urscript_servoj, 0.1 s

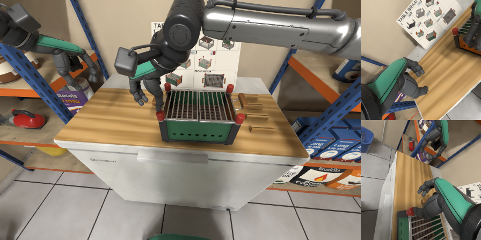R joints 113 21 -87 104 85 -61 28, 446 121 166, 4 -1 -100, 50 87 1, 40, tips 15 19 124, 24 74 125, 6 75 125, -10 41 64, -22 40 58. L joints 143 82 -114 113 93 -69 16, 497 326 193, -1 0 -100, -96 27 1, 36, tips 15 -21 125, 24 -72 125, 6 -73 126, -10 -40 66, -22 -39 60. Torso joints 202. Base. Head 5 36. Camera 163 9 401, 69 8 -72, 9 -100 -2
servoj([1.9668, 0.3654, -1.5209, 1.8195, 1.4801, -1.0591, 0.4813]) # right
rq_move(148) # right
set_thumb([0.015, 0.019, 0.124]) # right
set_index([0.024, 0.074, 0.125]) # right
set_middle([0.006, 0.075, 0.125]) # right
set_ring([-0.010, 0.041, 0.064]) # right
set_little([-0.022, 0.040, 0.058]) # right
servoj([2.4918, 1.4383, -1.9945, 1.9748, 1.6147, -1.2087, 0.2861]) # left
rq_move(158) # left
set_thumb([0.015, -0.021, 0.125]) # left
set_index([0.024, -0.072, 0.125]) # left
set_middle([0.006, -0.073, 0.126]) # left
set_ring([-0.010, -0.040, 0.066]) # left
set_little([-0.022, -0.039, 0.060]) # left
set_torso([0.202])
set_base([0.000, 0.000, 0.0000])
set_head([0.0943, 0.6256])

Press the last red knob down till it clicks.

servoj([1.9449, 0.3652, -1.5393, 1.8216, 1.4532, -1.0413, 0.4852]) # right
set_ring([-0.010, 0.040, 0.065]) # right
servoj([2.4882, 1.4332, -1.9966, 1.9660, 1.6174, -1.2041, 0.2819]) # left
rq_move(159) # left
set_ring([-0.010, -0.040, 0.065]) # left
set_little([-0.021, -0.039, 0.060]) # left
set_base([0.000, 0.000, -0.0003])
